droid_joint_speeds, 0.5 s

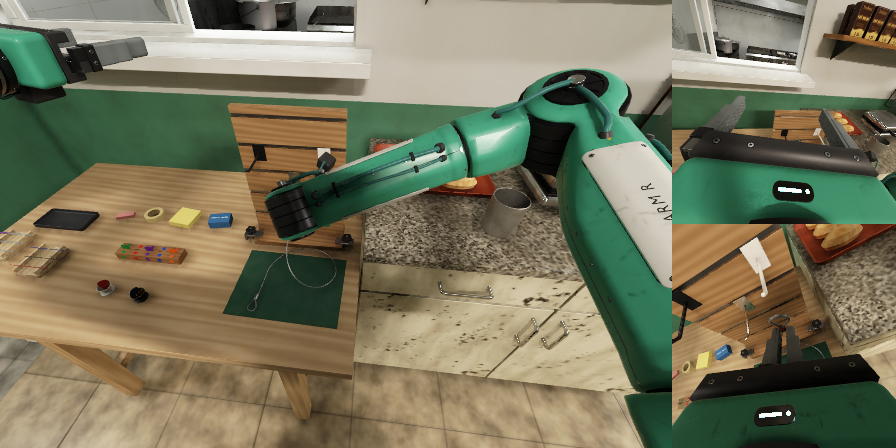R joints 104 9 -112 106 44 -86 -51, 636 27 271, 81 -13 -57, -29 -93 -21, 8. L joints 72 71 -38 128 54 -52 -137, 583 298 591, 94 -33 -7, -33 -94 -3, 110. Torso joints 681. Camera 138 0 677, 72 -3 -69, -4 -100 0

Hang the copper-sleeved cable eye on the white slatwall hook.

[0.11, -0.02, -0.06, -0.03, 0.10, 0.09, -0.44, 1.00, 0.00, 0.00, 0.00, 0.00, 0.00, 0.00, 0.00, 0.00, 0.000]
